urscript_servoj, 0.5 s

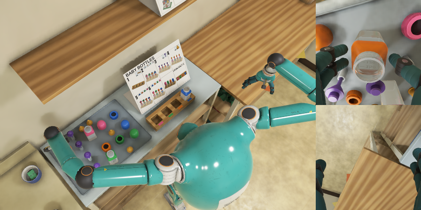R joints 85 146 -58 135 128 -96 -26, 151 -429 281, 0 0 -100, 75 66 0, 126, tips 0 -75 146, 12 74 147, -12 74 147. L joints 75 91 -82 69 -73 78 -12, 433 594 91, -1 -1 -100, 100 -9 -1, 61, tips 0 40 145, 12 -38 146, -12 -38 147. Torso joints 486. Base. Camera -221 445 1453, 41 -27 -87, -52 -85 2
servoj([1.4769, 2.5478, -1.0104, 2.3644, 2.2357, -1.6690, -0.4586]) # right
rq_move(0) # right
set_thumb([0.000, -0.075, 0.146]) # right
set_index([0.012, 0.074, 0.147]) # right
set_middle([-0.012, 0.074, 0.147]) # right
servoj([1.3173, 1.5800, -1.4332, 1.2012, -1.2803, 1.3638, -0.2065]) # left
rq_move(131) # left
set_thumb([0.000, 0.040, 0.145]) # left
set_index([0.012, -0.038, 0.146]) # left
set_middle([-0.012, -0.038, 0.147]) # left
set_torso([0.486])
set_base([0.000, 0.000, 0.0000])

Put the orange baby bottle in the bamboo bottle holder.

rq_move(165) # left
set_thumb([0.000, 0.032, 0.145]) # left
set_index([0.012, -0.029, 0.147]) # left
set_middle([-0.012, -0.029, 0.147]) # left
